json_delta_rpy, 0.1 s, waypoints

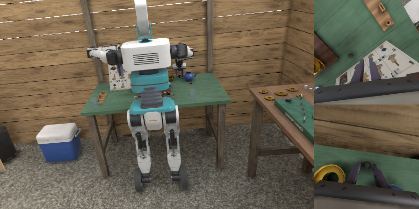R 734 -265 765, 50 0 -87, 0 -100 0, 45. L 540 300 897, 0 0 -100, 50 86 0, 19. Base. Camera -1606 -114 1619, 89 4 -45, 0 -100 -10

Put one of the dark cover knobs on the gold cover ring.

{"right": {"position": {"x": -0.2, "y": 0.1, "z": 0.1}, "rotation": {"roll": -0.5, "pitch": 0.3, "yaw": 0.7}, "grip": 0.15}, "left": {"position": {"x": -0.4, "y": -0.5, "z": 0.1}}, "base": {"forward": 0.0, "left": -0.1, "turn_left": 0.0}}
